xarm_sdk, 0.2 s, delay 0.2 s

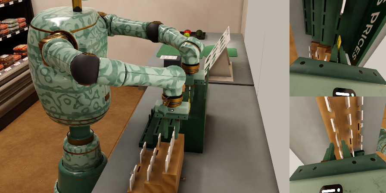R 478 -312 181, -1 0 -100, -100 0 1, 24. L 520 -79 218, 1 1 -100, 100 0 1, 4. Base. Camera 610 -1361 778, -19 90 -39, 98 20 -1
right.set_servo_cartesian([478.3, -311.7, 180.5, 179.6, 0.0, -89.8])
right.set_gripper_position(185)
left.set_servo_cartesian([519.6, -78.9, 217.6, 179.7, -0.4, 89.9])
left.set_gripper_position(30)
base.move(0.0, 0.0, 0.0)

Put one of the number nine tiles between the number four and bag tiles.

right.set_servo_cartesian([478.3, -311.8, 180.6, 179.7, 0.0, -89.8])
left.set_servo_cartesian([514.7, -79.0, 215.5, 180.0, -0.5, 89.9])
left.set_gripper_position(0)
